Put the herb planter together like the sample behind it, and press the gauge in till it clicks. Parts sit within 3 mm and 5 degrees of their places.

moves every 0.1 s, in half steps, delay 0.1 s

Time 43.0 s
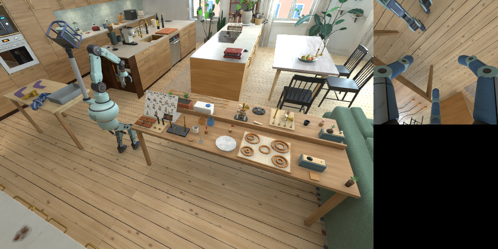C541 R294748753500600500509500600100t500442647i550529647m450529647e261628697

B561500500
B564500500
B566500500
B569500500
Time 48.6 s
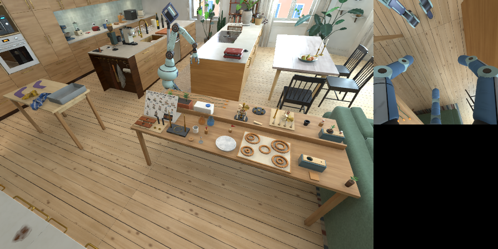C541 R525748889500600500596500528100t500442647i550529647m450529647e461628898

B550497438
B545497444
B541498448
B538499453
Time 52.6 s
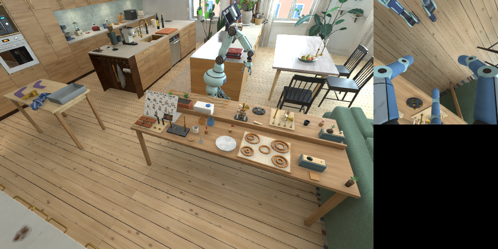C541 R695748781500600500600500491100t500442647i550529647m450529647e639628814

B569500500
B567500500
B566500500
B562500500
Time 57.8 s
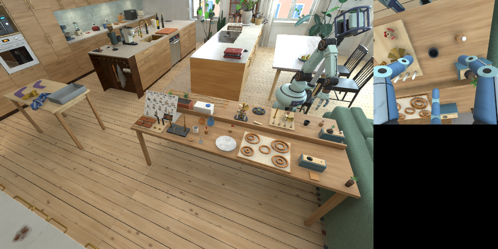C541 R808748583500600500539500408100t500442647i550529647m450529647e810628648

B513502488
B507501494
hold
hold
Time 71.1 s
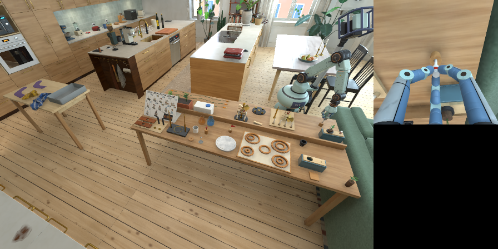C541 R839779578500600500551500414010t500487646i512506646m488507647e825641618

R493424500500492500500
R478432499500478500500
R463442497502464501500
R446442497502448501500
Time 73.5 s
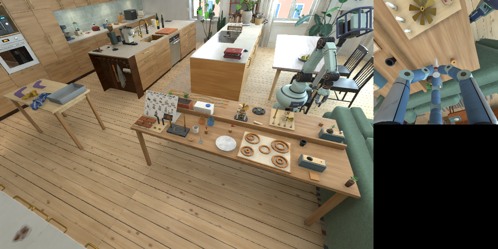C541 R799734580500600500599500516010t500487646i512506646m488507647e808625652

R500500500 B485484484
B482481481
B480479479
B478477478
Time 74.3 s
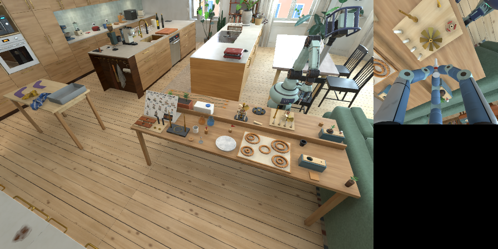C541 R770735600500600500600500503010t500487646i512506646m488507647e789625670

B470469469
B468467467
B467467466
B466465465
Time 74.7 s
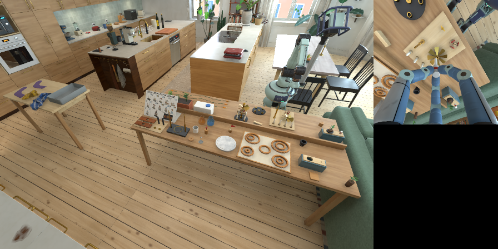C541 R750735618500600500600500493010t500487646i512506646m488507647e776625686

B465464464
B464463463
B463463462
B463462461
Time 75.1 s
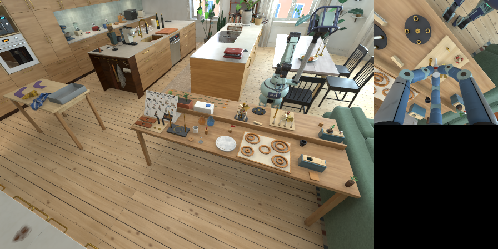C541 R729735641500600500598500482010t500487646i512506646m488507647e763625705

B462462461
B462462461
B462461461
B462461460
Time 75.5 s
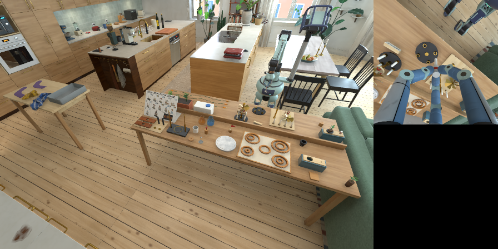C541 R711735668500600500596500470010t500487646i512506646m488507647e752625727

B462462461
B462462461
B464463462
B465463463
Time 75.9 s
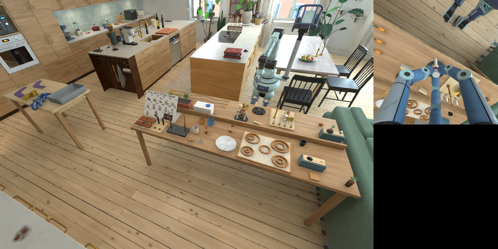C541 R695734698500600499591500459010t500487646i512506646m488507647e743625751

B464463463
B465465465
B467466466
B468467466
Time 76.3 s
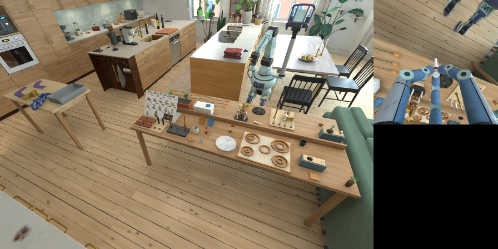C541 R684734727500600499586499449010t500487646i512506646m488507647e737625774

B469468467
B471470469
B471470470
B473472473
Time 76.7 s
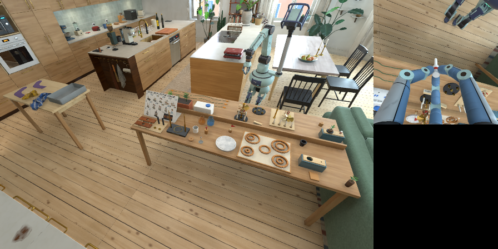C541 R676734752500600499581500441010t500487646i512506646m488507647e734625795

B475474474
B477476475
B479478478
B480479480
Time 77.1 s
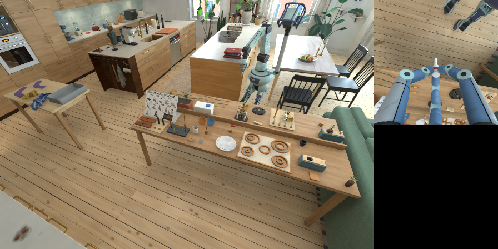C541 R673734774500600499576500435010t500487646i512506646m488507647e734625812

B482481481
Ri490496495m512493493 B485483483
B487486486
B489489489
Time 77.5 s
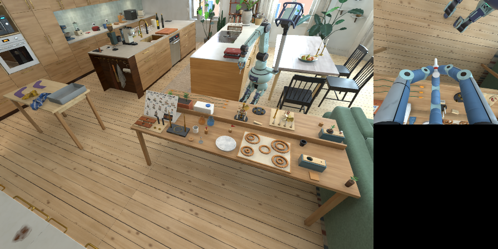C541 R671734789500600499572500431010t500487646i512507646m488506647e734625825

B491491491
B493493493
B496495495
hold
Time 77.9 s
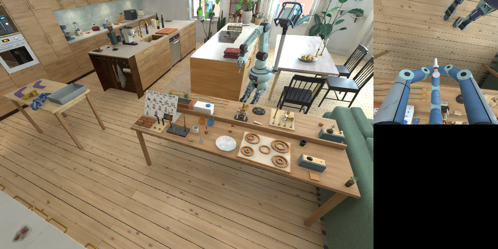C541 R670734796500600499570500429010t500487646i512507646m488506647e735625832

B501499499
B504498498
B508497496
B512495494
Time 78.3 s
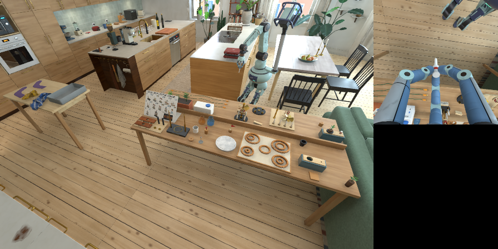C541 R669734796500600500570500428010t500487646i512507646m488507647e734625832

B516493492
B519491490
B523490487
B526489486
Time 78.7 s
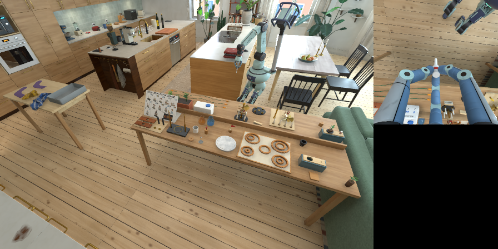C541 R658734797500600499567500426010t500487646i512507646m488507647e724625830

B530487484
B534485482
B537484481
B540482479
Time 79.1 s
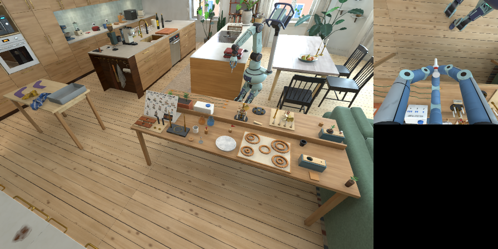C541 R640734799500600500563500423010t500487646i512507646m488506647e708625829

B543481477
B545480476
B548479475
B551478474
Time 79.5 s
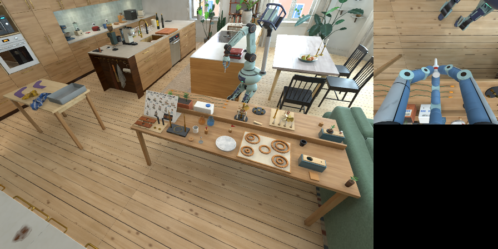C541 R619734803500600500558500419010t500487646i512507646m488506647e691625828

B554476472
B555475471
B558473469
B560473468
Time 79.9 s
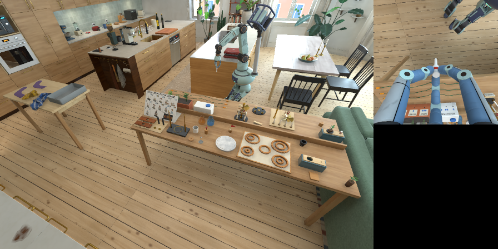C541 R587734811500600500550500413010t500487646i512507646m488506647e658625830

Ri491494495 B562472467
B564471466
B565471466
B566470465
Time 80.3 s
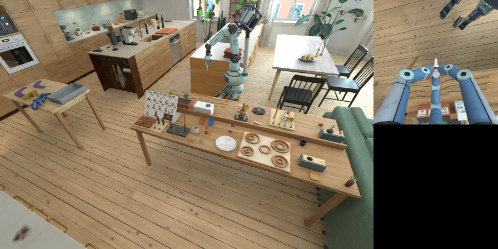C541 R555734823500600500541500409010t500487646i512506646m489507647e628625834

B567469464
B568469464
B569469464
B568469464
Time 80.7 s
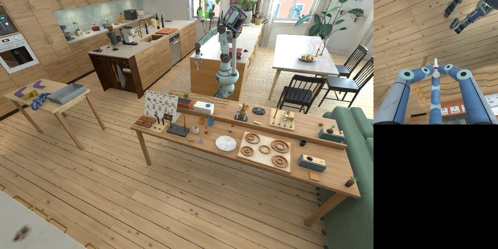C541 R522735839500600500531500405010t500487646i512506646m489507647e595625842

B568469463
B569469463
B569469464
B567469465
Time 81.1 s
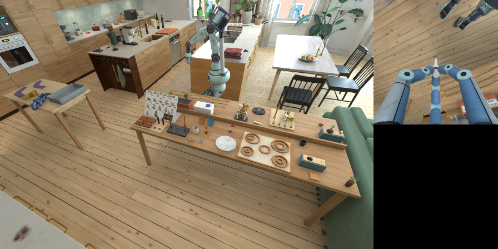C541 R494734857500600500521500402010t500487646i512506646m489507647e571625851

B567469465
Ri490496495m512492492 B565470465
B566470465
B564471466
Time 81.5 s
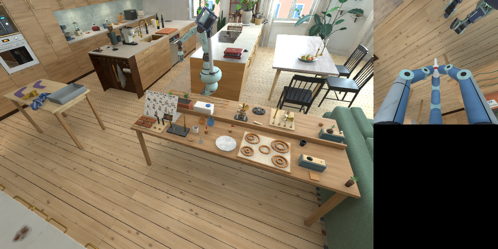C541 R466734879500600500511500401010t500487646i512506646m489506646e542625865

B561473468
B559473469
B557474470
B557475470
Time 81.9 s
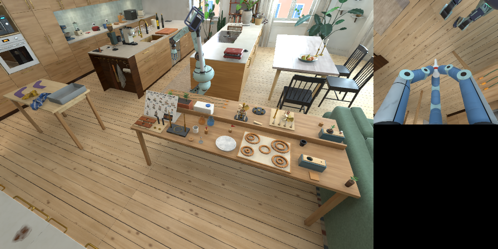C541 R442734903500600500501500400010t500487646i512507646m489506646e516625881

B555476471
B552477473
B548478474
B545480476
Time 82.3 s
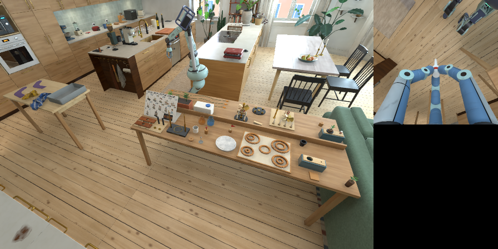C541 R421735928500600500491500400010t500487646i512507646m489506646e490625902

B543481477
B541482479
B538484480
B534485482
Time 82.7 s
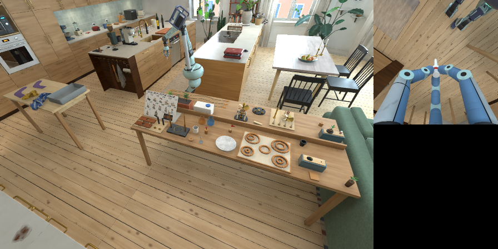C541 R409735944500600500485500401010t500487646i512507646m489506646e478625912

B530487484
B527488486
B524490488
Ri490495495m512493493 B520491489
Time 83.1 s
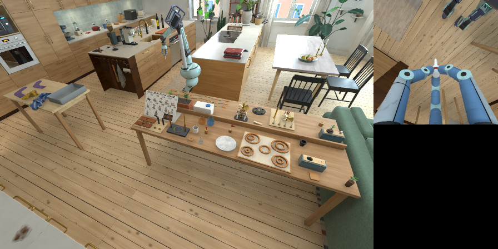C541 R401734957500600500481500402010t500487646i512507646m489506646e467625923

B516493491
B512495494
B509497496
B505498497
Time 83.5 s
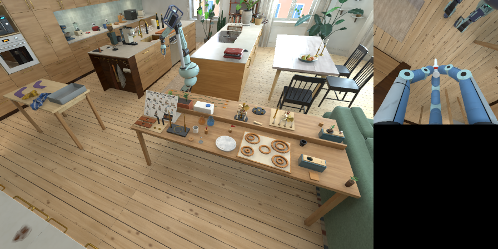C541 R396735965500600500478500402010t500487646i512507646m489506646e461625930

hold
hold
hold
hold
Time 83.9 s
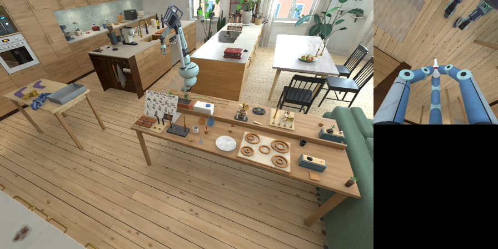C541 R396734965500600500478500402010t500487646i512507646m489506646e461625930

hold
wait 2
B501500501
B504500504
B509500509
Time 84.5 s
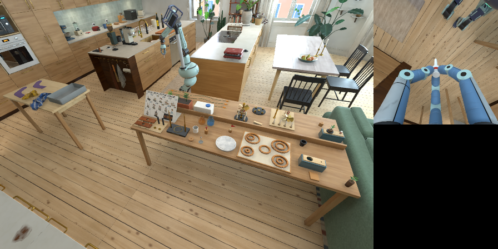C541 R396734965500600500478500402010t500487646i512507646m489506646e461625930

B515500515
B520500521
B525500526
B531501531
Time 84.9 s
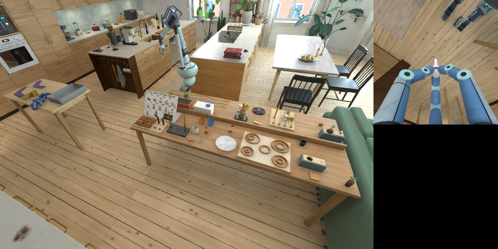C541 R387734963500600500483500401010t500487646i512507646m489506646e452625932

B536501537
B540501541
B545502546
B549502550
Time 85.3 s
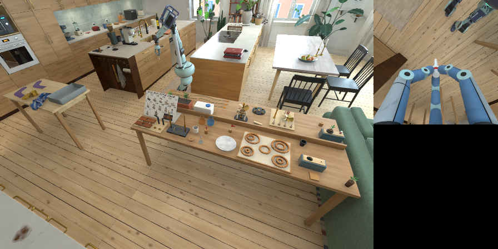C541 R371734959500600500493500400010t500487646i512507646m489506646e440625935

B553502555
B555503558
B560503562
B563503564
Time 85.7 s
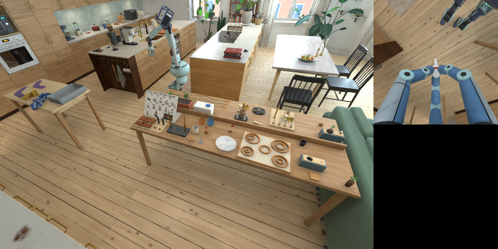C541 R345734949500600500509500400010t500487646i512507646m489506646e417625936

B566504568
B567504570
B570504572
B572504574
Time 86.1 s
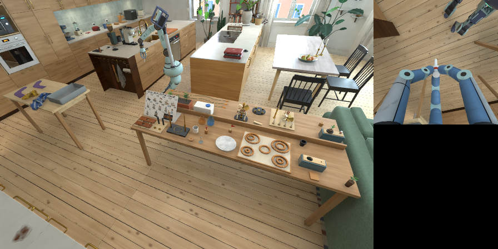C541 R311734927500600500532500405010t500487646i512507646m489506646e380625930

B571504574
B572505575
Rt499508496i491494494m512494493 B573505575
B573505575
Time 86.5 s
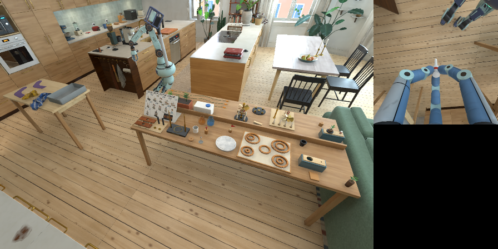C541 R287734903500600500550500414010t500487646i512507646m489506646e358625921

B572504575
B573504576
B572504574
B569504571
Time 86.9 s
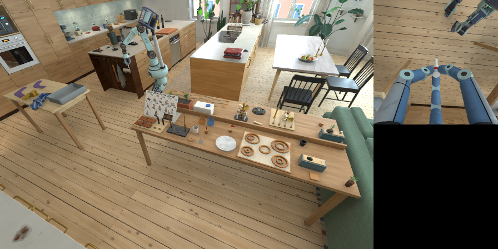C541 R266734869500600500569500428010t500487646i513506646m489507646e331625903

B567504569
Ri490495495 B565504567
B563504565
B558503560
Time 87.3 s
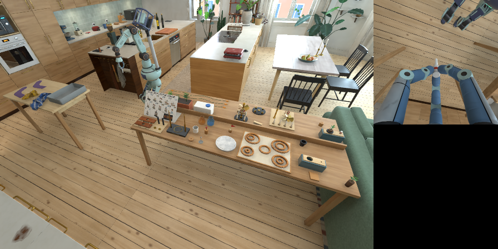C541 R253734834500600500583500444010t500487646i513506646m489507646e309625882

Ri489496495 B554502556
Rm511492493 B552502554
B547502549
B543501545
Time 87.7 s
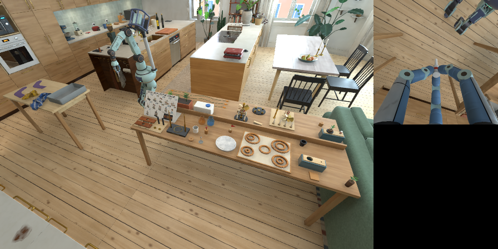C541 R249734801500600500592500461010t500487646i512507646m489507646e294625856

B539501540
B534501535
B530501530
B525500525
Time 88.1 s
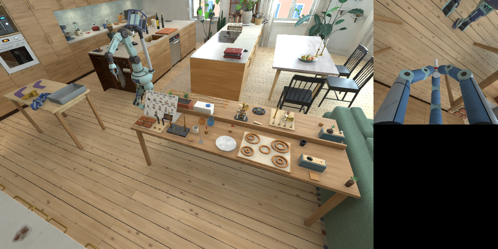C541 R249735783500600500596500471010t500487646i512507646m489507646e289625845

B519500520
B513500515
B507500508
B503500503
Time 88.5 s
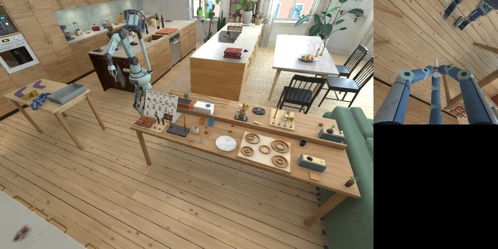C541 R250735771500600500597500477010t500487646i512507646m489507646e286625836

B504500500
B508500500
B514500500
B520500500
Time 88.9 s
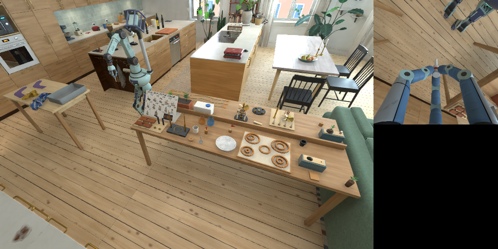C541 R250734770500600499597500478010t500487646i512507646m489507646e285625834

B526500500
B531500500
B536500500
B541500500
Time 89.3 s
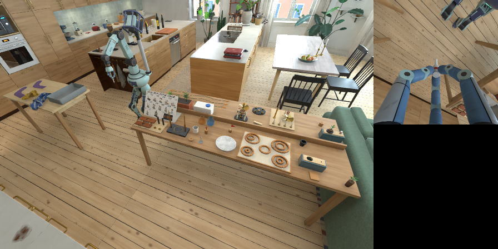C541 R246734760500600500597500478010t500487646i512507646m489507646e281625824

B544500500
B549500500
B554500500
B558500500
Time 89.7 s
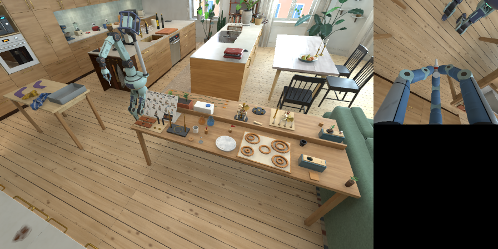C541 R237734740500600499597500478010t500487646i512507646m489507646e271625801

B561500500
B564500500
B566500500
B568500500
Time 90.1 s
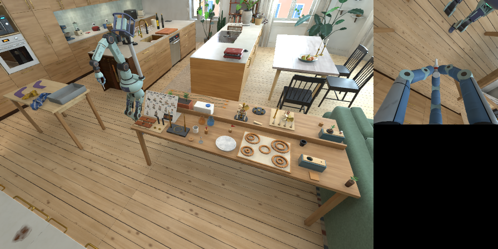C541 R228734718500600499597500478010t500487646i512507646m489507646e263625782

B571500500
B571500500
B572500500
B574500500
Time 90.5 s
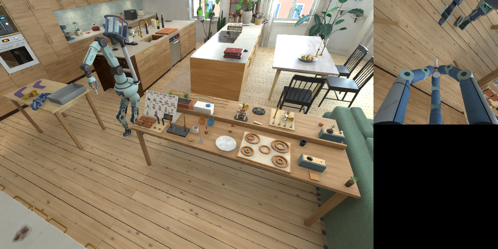C541 R216735689500600500597500478010t500487646i512507646m489507646e251625754

B574500500
B573500500
B572500500
B572500500
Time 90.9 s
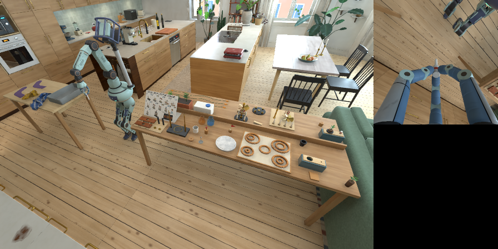C541 R203735659500600500597500478010t500487646i512507646m489507646e239625724

B570500500
B569500500
B566500500
B562500500
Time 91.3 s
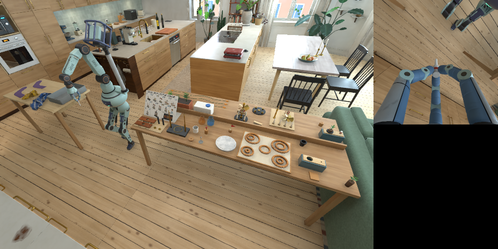C541 R190735627500600500597500478010t500487646i512507646m489507646e224625689

B558500500
B555500500
B553500500
B549500500
